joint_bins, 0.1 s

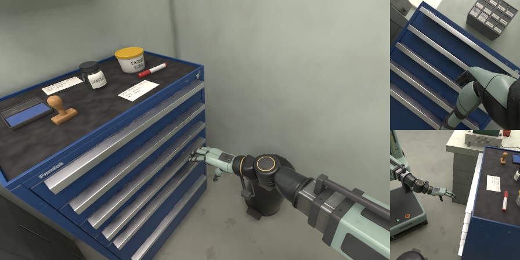R joints -26 76 16 16 72 -25 -79, 541 353 724, 34 43 -84, 52 66 55, 96, tips 15 -12 123, 21 105 124, 4 106 125, -13 107 121. Torso joints 426. Camera 155 404 1268, 74 -6 -67, -13 -99 -6

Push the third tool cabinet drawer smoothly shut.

128 128 128 128 128 128 128 254 128 128 128 128 128 128 128 128 128 128 128 128 128
